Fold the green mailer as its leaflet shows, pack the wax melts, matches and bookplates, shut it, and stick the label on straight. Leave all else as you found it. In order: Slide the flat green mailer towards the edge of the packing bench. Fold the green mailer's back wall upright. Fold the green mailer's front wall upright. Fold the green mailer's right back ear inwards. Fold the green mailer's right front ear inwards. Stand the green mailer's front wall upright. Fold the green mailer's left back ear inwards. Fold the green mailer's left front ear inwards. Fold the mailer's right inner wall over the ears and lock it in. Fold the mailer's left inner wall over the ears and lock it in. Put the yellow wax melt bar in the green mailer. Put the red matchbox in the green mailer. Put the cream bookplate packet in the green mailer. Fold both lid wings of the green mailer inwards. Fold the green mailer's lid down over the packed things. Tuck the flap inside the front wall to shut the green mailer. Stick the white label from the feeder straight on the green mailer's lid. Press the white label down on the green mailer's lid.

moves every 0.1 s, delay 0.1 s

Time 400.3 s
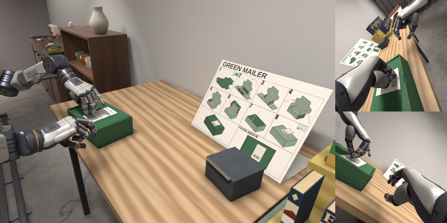C526 R437598400549574546554433550030t515524624i524569625m506570625r490540566l479539560e425536299 L423600448524597495421523558000t513452621i523451625m504449626r487449621l472396602e322586494

L500508500t504490495i499510496m500506497
L500505500t503498498i501505498m500503498
R501501500 L501496500t502505501i501501500m500501500
L503488498i501500500
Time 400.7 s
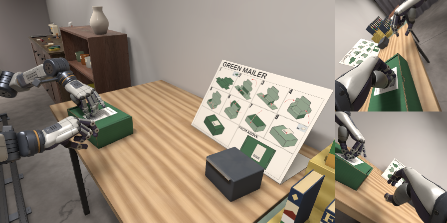C526 R439597398549574546554433550030t515524624i524569625m506570625r490540566l479539560e425533298 L423601448525597495422524558000t512453621i522450625m503449625r487449621l472396602e321587494

L510487490t501504501
L515493483
L513503485
L507509493
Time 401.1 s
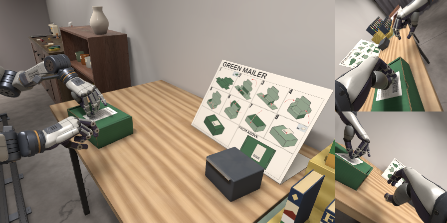C526 R439597398549574546554433550030t515524624i524569625m506570625r490540566l479539560e425533298 L426598445524597495422523558000t513455622i523450625m503449626r487449621l472396602e326586492

L502513499
L499512500
L499508500i500499500
L499505500
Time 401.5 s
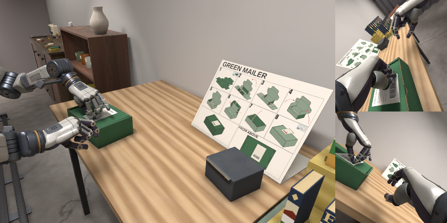C526 R439597398549574546554433550030t515524624i524569625m506570625r490540566l479539560e425533298 L428601443525597495422523558000t513456622i523450625m503449626r487449621l472396602e327586490

L500496501
L499485504
L500475514
L499474522
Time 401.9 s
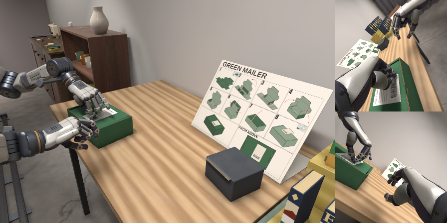C526 R439597398549574546554433550030t515524624i524569625m506570625r490540566l479539560e425533298 L428599443524597495422523558000t513456622i523449626m503449626r487449621l472396602e328586491

L499483518i500501500
L499493508
hold
Lm500501499
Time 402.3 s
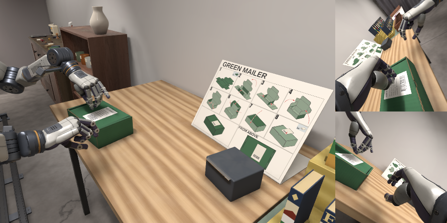C526 R439597398549574546554433550030t515524624i524569625m506570625r490540566l479539560e425533298 L428592450525597495422523558000t514456622i523449626m504449626r487449621l472396602e328582495

hold
R504497500499500501500t500488500i500512500m500511500 L494493507t500506502i500496501m500496501r500496502
R511491499497499503500t500476500i500524500m500522500 L483481520t500525505i502478504m499476505r499478505l500499500
R516485498495498505500t500467499i500533499m500528501 L474474531500499500500t497546502i502455501m498454502r499456503
